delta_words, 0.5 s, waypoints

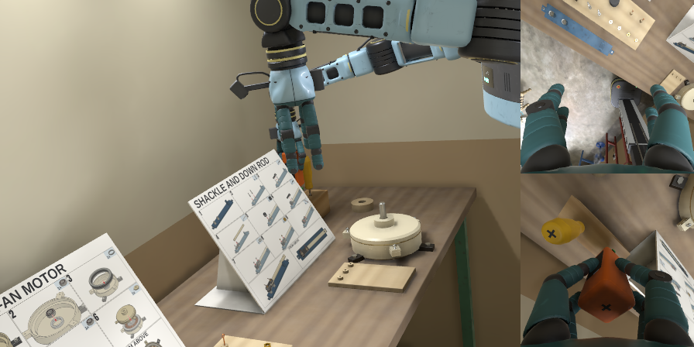R 18 486 1762, -1 100 0, 28 0 -96, 20, tips 19 -18 129, 19 18 130, -19 17 130, -19 -18 130. L 25 242 947, 0 100 0, -3 0 100, 112, tips 19 66 131, 19 -66 131, -19 -66 131, -19 66 131. Base. Camera 677, -4 27 96, 99 16 0

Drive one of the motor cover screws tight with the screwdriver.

R right 9 up 95 near 13 close 16t499524488i500463477m500464478r500537477 L right 0 tipaway 0 B500500500
